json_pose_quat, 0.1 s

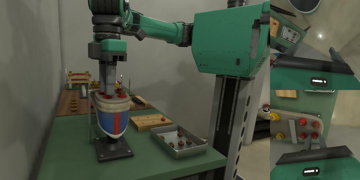R 754 -57 194, 1 0 -100, 16 99 0, 25. L 474 253 295, -1 0 -100, 0 100 0, 110. Camera 1001 299 286, -68 -70 -21, -72 69 4
{"right": {"position": [0.754, -0.057, 0.194], "rotation": [0.005, 0.078, 0.997, 0.001], "gripper": 0.025}, "left": {"position": [0.474, 0.253, 0.295], "rotation": [0.003, 0.000, -1.000, 0.000], "gripper": 0.110}}

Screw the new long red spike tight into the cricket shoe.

{"right": {"rotation": [0.005, -0.105, 0.994, 0.002]}, "left": {"position": [0.473, 0.253, 0.295]}}
